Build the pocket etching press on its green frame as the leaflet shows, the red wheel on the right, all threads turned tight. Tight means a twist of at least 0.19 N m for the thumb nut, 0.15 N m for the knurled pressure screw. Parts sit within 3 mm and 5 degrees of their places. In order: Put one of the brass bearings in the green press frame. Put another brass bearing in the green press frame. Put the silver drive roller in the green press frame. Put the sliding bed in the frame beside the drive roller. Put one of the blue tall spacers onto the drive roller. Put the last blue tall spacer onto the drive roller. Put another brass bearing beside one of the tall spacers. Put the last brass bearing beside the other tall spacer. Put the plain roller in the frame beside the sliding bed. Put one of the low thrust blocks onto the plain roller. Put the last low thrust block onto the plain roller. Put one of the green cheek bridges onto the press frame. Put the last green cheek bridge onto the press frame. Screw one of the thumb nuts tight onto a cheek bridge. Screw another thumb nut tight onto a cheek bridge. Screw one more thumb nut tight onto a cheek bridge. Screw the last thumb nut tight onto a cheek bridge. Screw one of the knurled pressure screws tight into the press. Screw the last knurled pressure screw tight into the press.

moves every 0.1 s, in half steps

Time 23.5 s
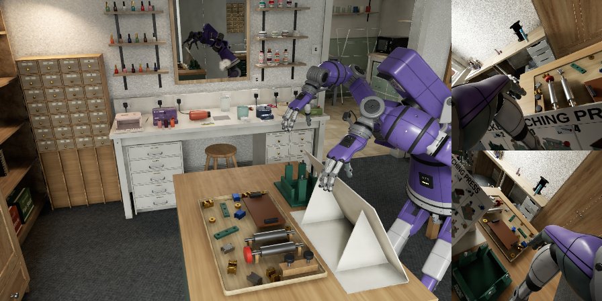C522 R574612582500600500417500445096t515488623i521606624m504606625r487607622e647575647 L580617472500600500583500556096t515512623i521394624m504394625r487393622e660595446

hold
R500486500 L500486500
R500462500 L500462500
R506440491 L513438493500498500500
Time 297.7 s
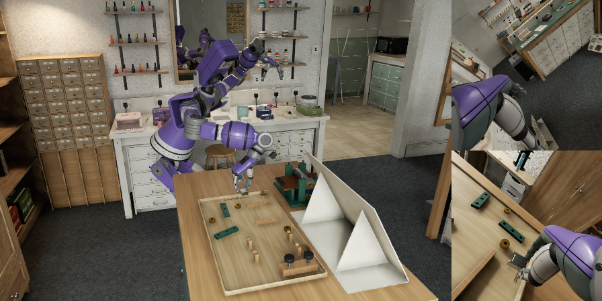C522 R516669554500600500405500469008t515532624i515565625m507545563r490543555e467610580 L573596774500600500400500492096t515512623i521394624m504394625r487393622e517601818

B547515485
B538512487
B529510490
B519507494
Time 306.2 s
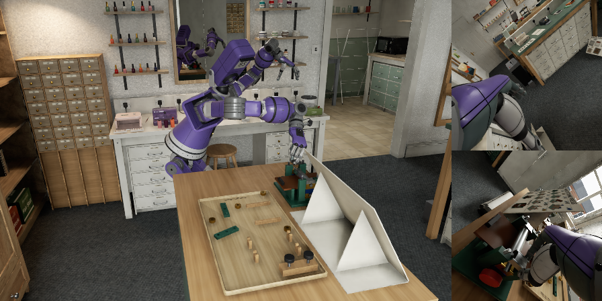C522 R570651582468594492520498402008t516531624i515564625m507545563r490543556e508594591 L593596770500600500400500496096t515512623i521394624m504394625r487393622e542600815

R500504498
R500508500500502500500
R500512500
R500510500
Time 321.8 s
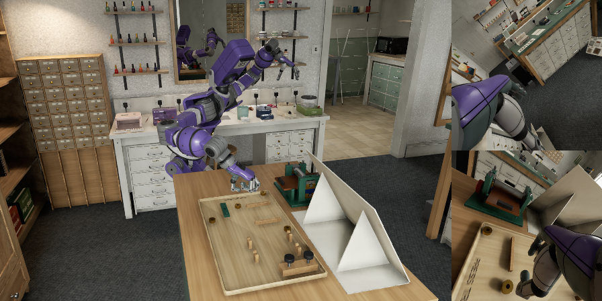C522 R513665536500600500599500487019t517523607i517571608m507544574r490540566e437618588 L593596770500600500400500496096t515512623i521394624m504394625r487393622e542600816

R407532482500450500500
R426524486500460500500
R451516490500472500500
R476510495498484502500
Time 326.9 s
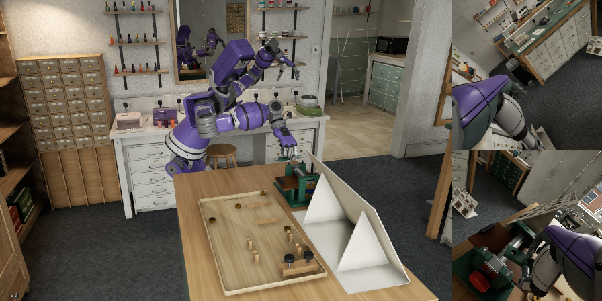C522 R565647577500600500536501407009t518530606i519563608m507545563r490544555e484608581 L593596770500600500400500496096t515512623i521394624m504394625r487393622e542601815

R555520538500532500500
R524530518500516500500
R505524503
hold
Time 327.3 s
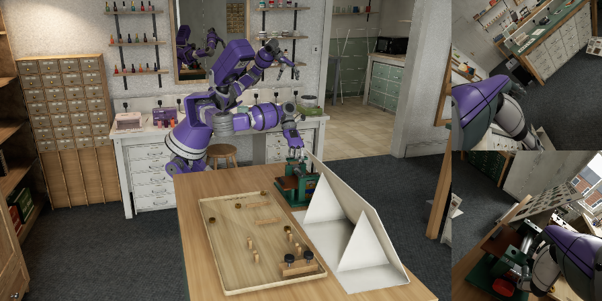C522 R573651582500600500520501402009t518530606i519563608m507545563r490544555e496609583 L593596770500600500400500496096t515512623i521394624m504394625r487393622e542601815

hold
hold
hold
R496498503498498498500
R495502505497498496500
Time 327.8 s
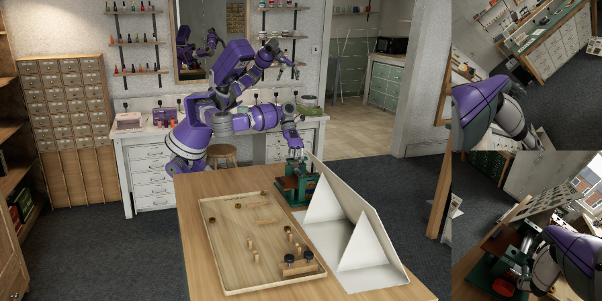C522 R573652582500600500521500402009t518530606i519563608m507545563r490544555e495609583 L593596770500600500400500496096t515512623i521394624m504394625r487393622e542601815

R496506503t501506497i501491495
R500510500
R502510500
R500510500
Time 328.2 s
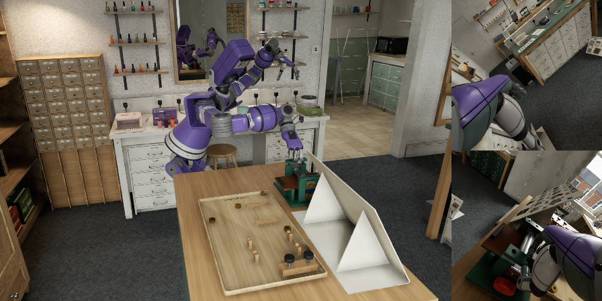C522 R572653582501600499521499402009t519530607i519563608m507545563r490544555e495610583 L593596770500600500400500496096t515512623i521394624m504394625r487393622e542601815

R500510500
R500510500
R500510500
R500508500
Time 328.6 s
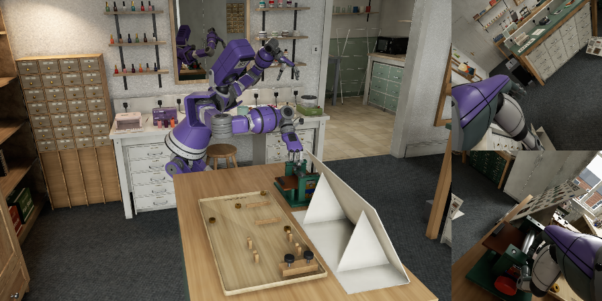C522 R573656582501600499521499402009t519530607i519563608m507545563r490544555e494610583 L593596770500600500400500496096t515512623i521394624m504394625r487393622e542601815

hold
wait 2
Rt500503499i500495498
R500498500t499500500i500499500
R500496500t500499500i500501500
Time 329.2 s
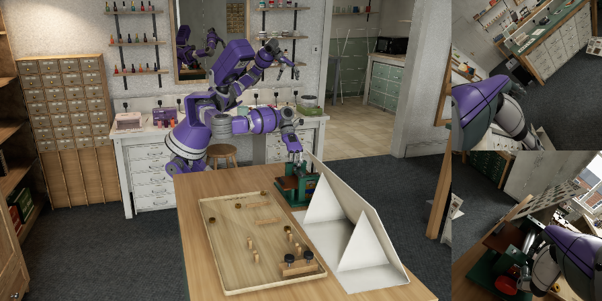C522 R572656582501600499521499402010t518530607i518563608m507545563r490544555e494611583 L593596770500600500400500496096t515512623i521394624m504394625r487393622e542601815

Rt500498500i500502500
Rt500497500i500502499
Rt500497500i500503499
Rt500497500i500504500m500500501r500499501
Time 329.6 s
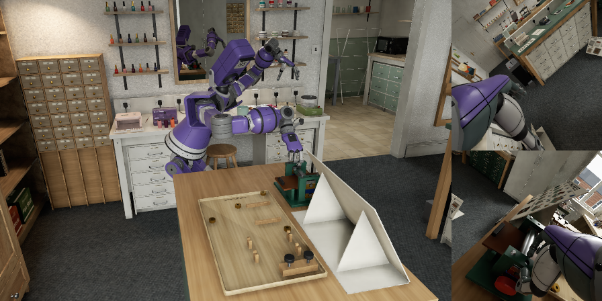C522 R573656582501600499521499402015t519526607i518566607m507545563r490544555e494611583 L593596770500600500400500496096t515512623i521394624m504394625r487393622e542601815

Rt499498499i499503500m500499505r500498505
R500496500m500498507
R500478500m500499507r500499505
R500460500m500500506r500499505
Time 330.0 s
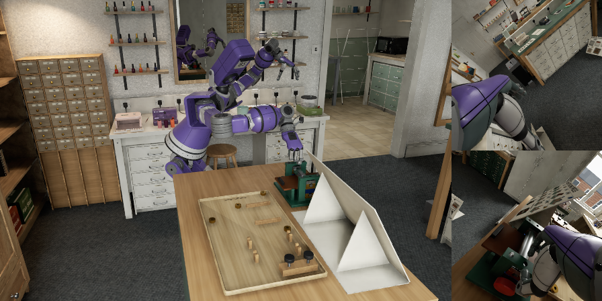C522 R573653582501600499522499402016t518525606i517569608m507543571r490541561e495610583 L593596770500600500400500496096t515512623i521394624m504394625r487393622e542601815

R500456500r500499505
R500462500
R500480500
R500494500
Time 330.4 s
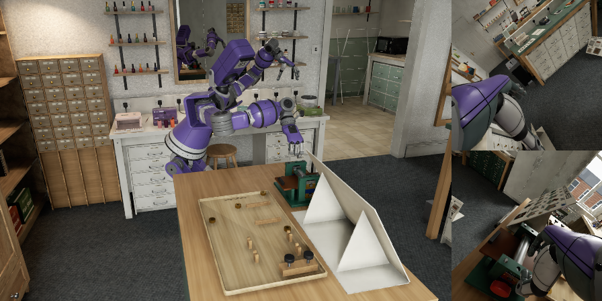C522 R572646582501600499521499402017t518525606i517569608m507543574r490540566e495608583 L593596770500600500400500496096t515512623i521394624m504394625r487393622e542601815

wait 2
Rt500500501i500501502
Rt500495509i498509511
Rt501482517i497522517m500500501
Rt498471516i498529513
Rt499472507i500522504
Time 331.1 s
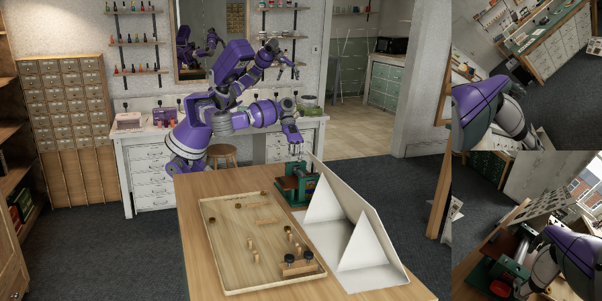C522 R572646582501600499521499402047t518506624i514593625m507543574r490540566e495608583 L593596770500600500400500496096t515512623i521394624m504394625r487393622e542601815

Rt497482499i501513498
hold
Rt499496499
hold
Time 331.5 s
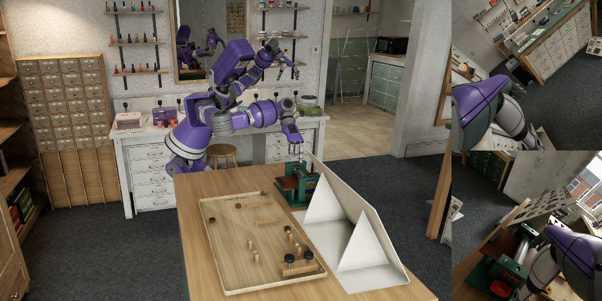C522 R572646582501600499521499402070t515488623i515603625m507543574r490540566e495608583 L593596770500600500400500496096t515512623i521394624m504394625r487393622e542601815

hold
hold
R486486491500498500500t500503501i500497501
R469474478500496500500t500509502i500491501
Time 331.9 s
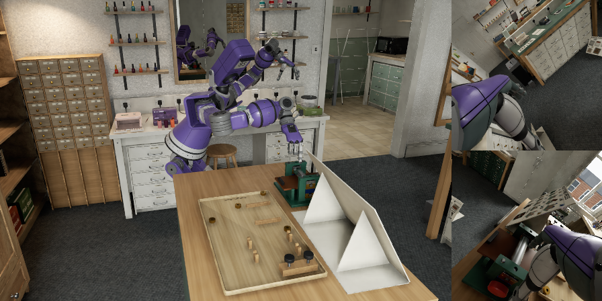C522 R571644581501600499522499403068t515489623i515601625m507543574r490540566e494608583 L593596770500600500400500496096t515512623i521394624m504394625r487393622e542601815

R443482459500494500500t500511501i500488500
R421502444500492502500t500511500i500492499
R410520437500490502500t499510499i500496498
R410530437500490500500t500511500i500494500
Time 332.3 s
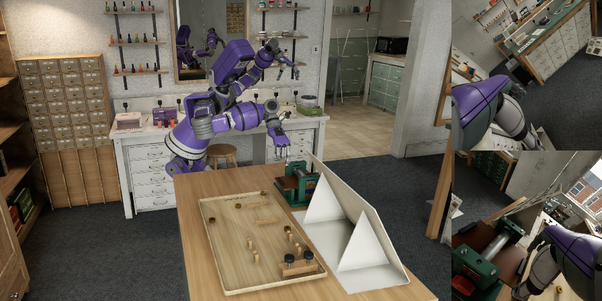C522 R554646569501600499529499404048t515504624i515589625m507543574r490540566e476610580 L593596770500600500400500496096t515512623i521394624m504394625r487393622e542601815

R412536436500490500500t500514500i500488500
R412538438500490500500t500513500i500488500
R414538440500490500500t500511500i500489500
R414538438500490502500t500508500i500495500e407514525
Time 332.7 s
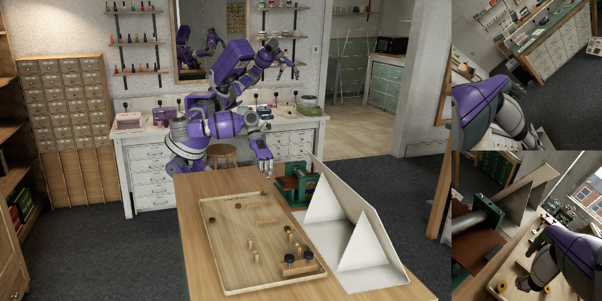C522 R535654556501600499536499407025t515519624i515575626m507543574r490540566e452613582 L593596770500600500400500496096t515512623i521394624m504394625r487393622e542601815

R412540438500490502500t500501500i500495500e414516530 Le504504499
R412542438500490500500t500502500e421514532
R417538441500492498500i500495499m500500499e431508532
R424536446500492500500t500501500i500499500m499500500e447506529
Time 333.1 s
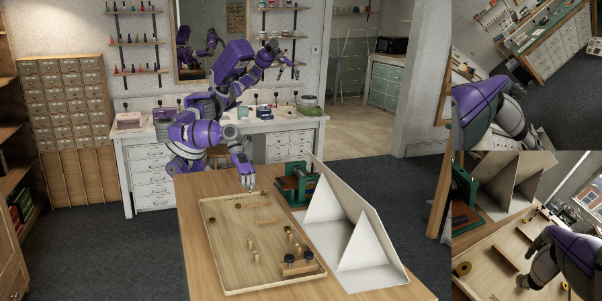C522 R516663543500600500542500409020t515522624i515570625m507543574r490540566e435616589 L593596770500600500400500496096t515512623i521394624m504394625r487393622e543601815

R441526459500494500500t500502500i500497500e464504522
R457520470500496500500t500501500i500501500e475504515
R481508486i500501500
R493502495
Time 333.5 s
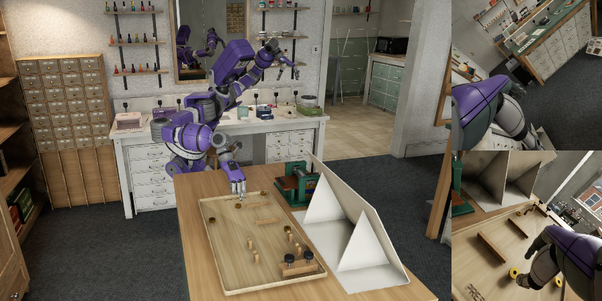C522 R509666538500600500545500411020t515523624i515571625m506543574r490540566e429616593 L593596770500600500400500496096t515512623i521394624m504394625r487393622e543601815

R500500500
hold
R500504500
R500518502
R501532504500500502500
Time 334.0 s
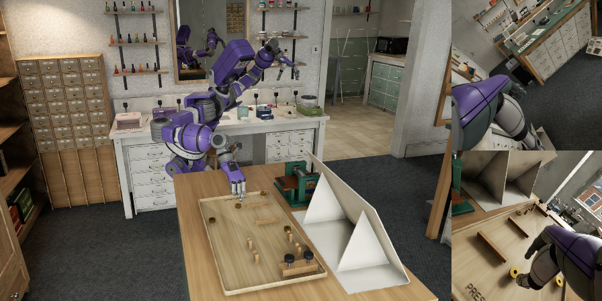C522 R509668538500600500545500411020t515523624i515571625m506543574r490540566e429616593 L593596770500600500400500496096t515512623i521394624m504394625r487393622e543601815

R503536504
R500536502
R500532500
R500528500
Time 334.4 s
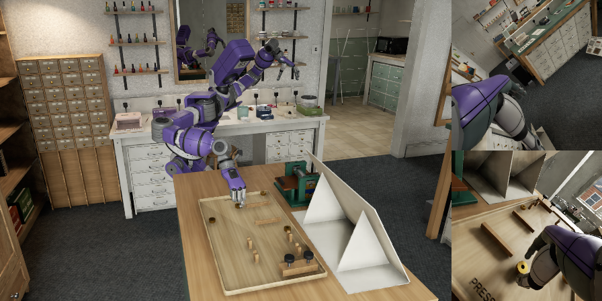C522 R509675538499600500545500411020t515523624i515571625m506543574r490540566e430616592 L593596770500600500400500496096t515512623i521394624m504394625r487393622e543601815

R500518500
hold
hold
hold
Rt500505500i500496500
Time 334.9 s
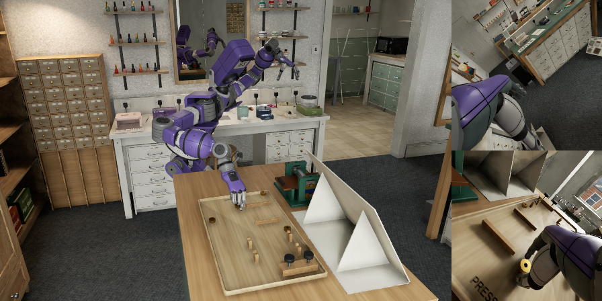C522 R509678538500600500545500411020t515523624i515571625m506543574r490540566e430616592 L593596770500600500400500496096t515512623i521394624m504394625r487393622e543601815

hold
Rt500505500i500495500
Rt500504500i500495500
Rt500504500i500495500
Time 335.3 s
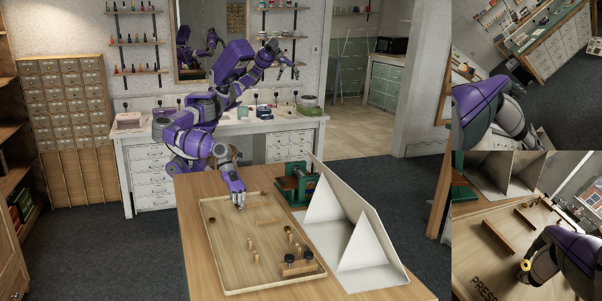C522 R509677538500600500545500411011t515529624i516566626m506543574r490540566e430616592 L593596770500600500400500496096t515512623i521394624m504394625r487393622e543601815

Rt500504500i500495500
Rt500502499i500497499
Rt500506498i500493498m500500498r500500499
Rt500510497i501489497m501500497r500500497
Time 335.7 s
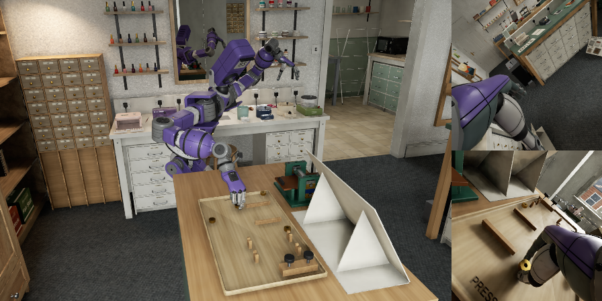C522 R509678538500600500545500411010t515529624i515564625m506543574r490541565e430616592 L593596770500600500400500496096t515512623i521394624m504394625r487393622e543601815

Rt501511497m501500497
Rt501512497i502489497m500500497r500500497
Rm500500497r500500497
Rm500500497
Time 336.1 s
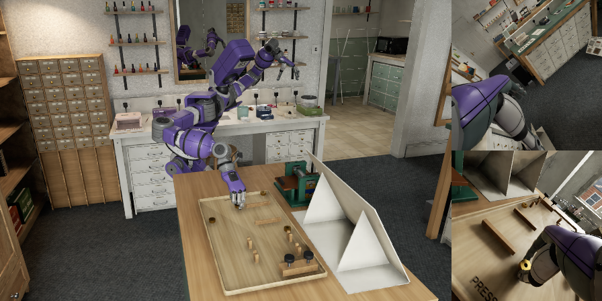C522 R509678538500600500545500411009t515530624i516563626m507544569r490541561e430616592 L593596770500600500400500496096t515512623i521394624m504394625r487393622e543601815

Rm500500497r500500497
hold
R500488500m500500497r500501497
R500466500
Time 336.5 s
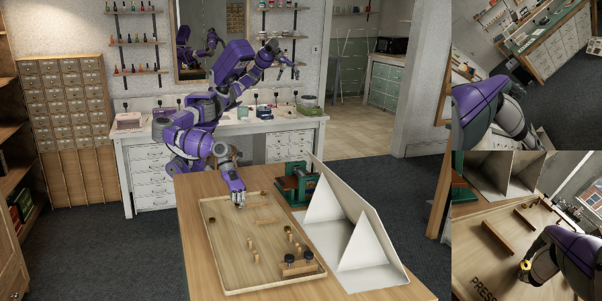C522 R509676538499600500545500411009t515530624i516563626m507544566r490541557e430616592 L593596770500600500400500496096t515512623i521394624m504394625r487393622e543601815

R513448505500496500500m500500497e498504500
R536438517500486500500m500501498r500501499
R560438527500476500500
R579448535500468500500
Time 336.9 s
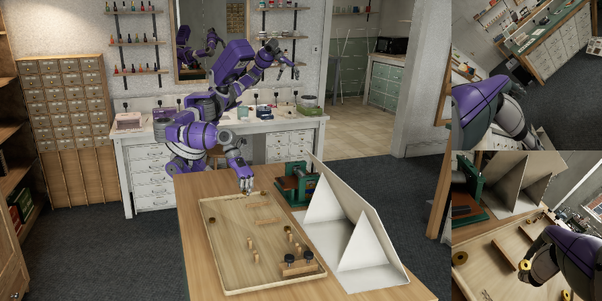C522 R518663542500600500556500417009t515530624i516563626m507545563r490542556e433616590 L593596770500600500400500496096t515512623i521394624m504394625r487393622e543601815

R589458535500466500500
R595460534502464500500
R593460528502464500500
R595460526500464500500
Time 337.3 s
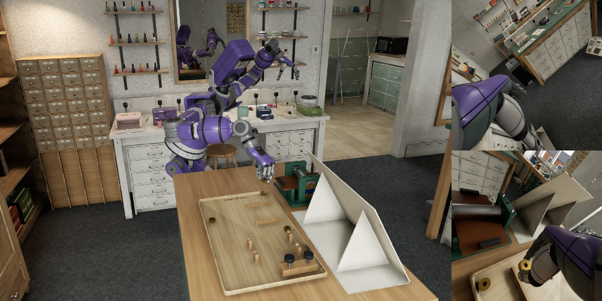C522 R539654549499600500576501435009t515530624i516563626m507545563r490542556e445614584 L593596770500600500400500496096t515512623i521394624m504394625r487393622e543601815

R598460521500462498500
R595462515500464498500
R598462511500464500500
R598464509500464500500e594480491
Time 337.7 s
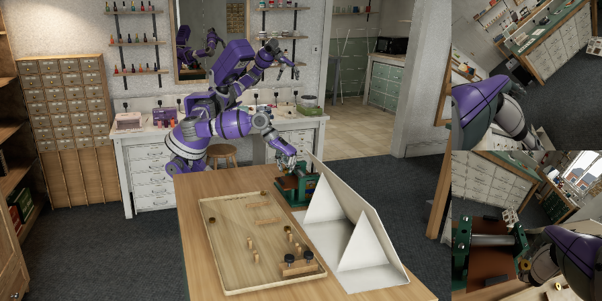C522 R560646552499600500591501459009t515530624i516563626m507545563r490542556e464612580 L593596770500600500400500496096t515512623i521394624m504394625r487393622e543601815

R601470504500462498500e602476498 Le493496504
R601480496500462498500
R602492490500462498500
R593502487498466498500t502511497m500501499r500501499
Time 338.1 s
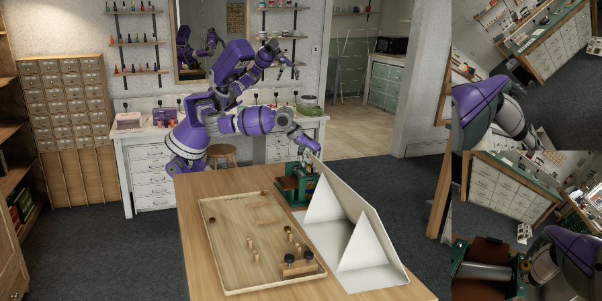C522 R582642551500600501599501486009t515530624i516563626m507545563r490542556e489607582 L593596770500600500400500496096t515512623i521394624m504394625r487393622e542600816

R569518490498476500500
R536530497500488500500
R510528498500496498500
R499516496
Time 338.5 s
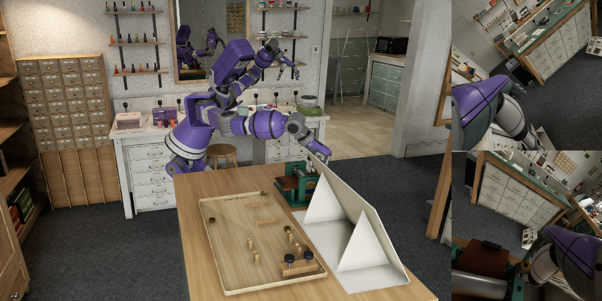C522 R589647551500600501600500495010t515530624i516563626m507546562r490543555e502609586 L593596770500600500400500496096t515512623i521394624m504394625r487393622e542600816

R500504498
hold
hold
hold
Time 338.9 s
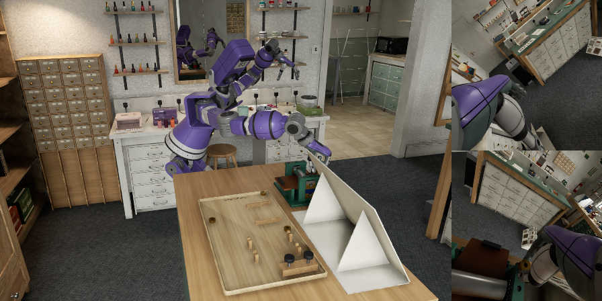C522 R589647550500600500600500495010t515530624i516563626m507546562r490543555e502609586 L593596770500600500400500496096t515512623i521394624m504394625r487393622e542600816

R498500500498500500500
R498502500
R500504500
R500506498
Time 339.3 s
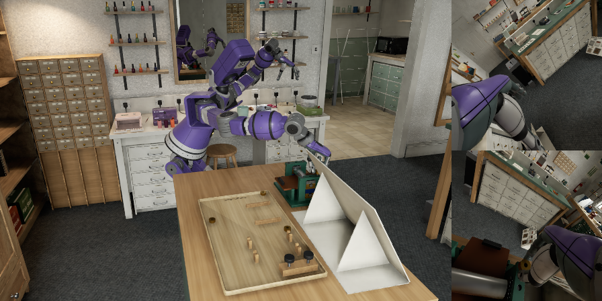C522 R589648550500600500600500495010t515530624i516563626m507546562r490543555e501609585 L593596770500600500400500496096t515512623i521394624m504394625r487393622e542600816

R500506500
R500504500
hold
hold
R500502500500524500500t503522493i503479492m500499502r500499502
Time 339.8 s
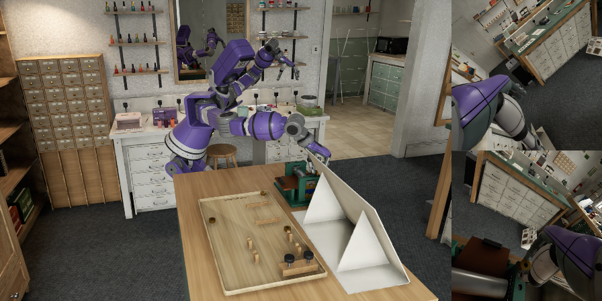C522 R589648550500600500600500495010t515530624i516563625m507546562r490543555e501610585 L593596770500600500400500496096t515512623i521394624m504394625r487393622e542600816

R500502500500548500500t505535484i506466483
R500502500500556500500t506542478i508461477e474486491
R500502500500552500500i509461477m500500499r500500499
R500498500500534500500
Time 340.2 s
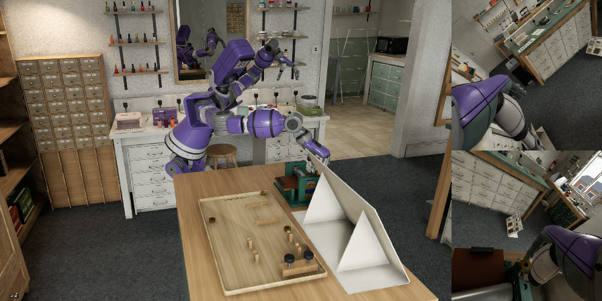C522 R589648550500600499591500459007t514531624i516562625m507545564r490542557e496608584 L593596770500600500400500496096t515512623i521394624m504394625r487393622e542600816

R500494500t507541478
Rr500501500
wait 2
R500498500t504522492i504478492
R500500500t500499500i500499500r500499500
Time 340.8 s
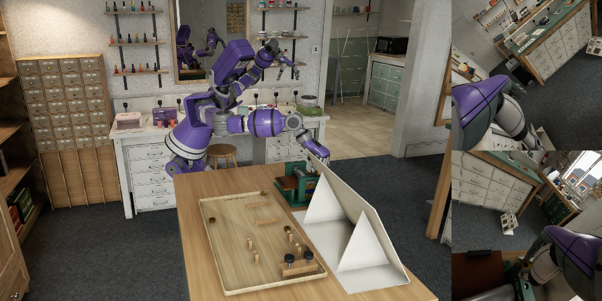C522 R589648550500600500589500455008t515531624i516563625m507545563r490543556e496607584 L593596770500600500400500496096t515512623i521394624m504394625r487393622e542600816

R500502500i500501500
R500504502t500499500i500501500
R507504513t500499500i500501500
R509502527t500498500i500502500
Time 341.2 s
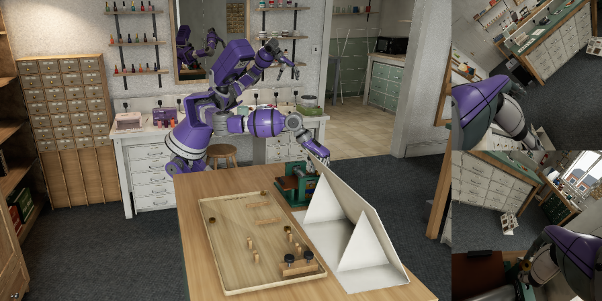C522 R589649551500600500589500455012t514528624i515565626m507545563r490542556e496607584 L593596770500600500400500496096t515512623i521394624m504394625r487393622e542600816

R495500536t501495500i500505500m500499504r500499503
R475500529t501496500i500503500m500498507r500499505
R476500495t501498500m500499507r500499505
R486500462m499500506r500499506
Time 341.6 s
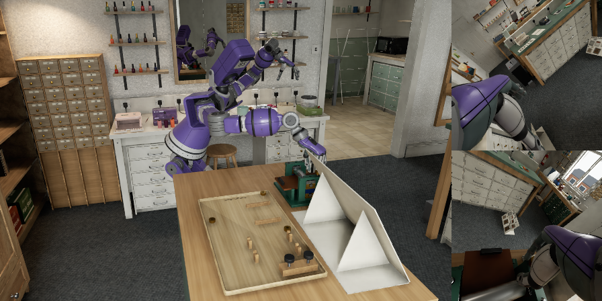C522 R586648556500600499589500455016t515524624i516568626m507543569r490541561e492608582 L593596770500600500400500496096t515512623i521394624m504394625r487393622e542600816

R484502452t500501500i499500500m499501504r500499505
R475502448m500501503
R506502450i499493499
R548500464i500494499m500500501
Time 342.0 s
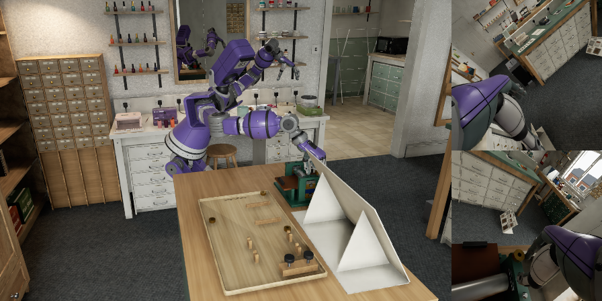C522 R584649547500600500589500455017t515525624i515570626m506544573r490540565e494608583 L593596770500600500400500496096t515512623i521394624m504394625r487393622e542600815

R549502502i500499500e553488518
R526502538e505488503
R518498547e496498501
R522498549t508502501e504500501 Le502500500
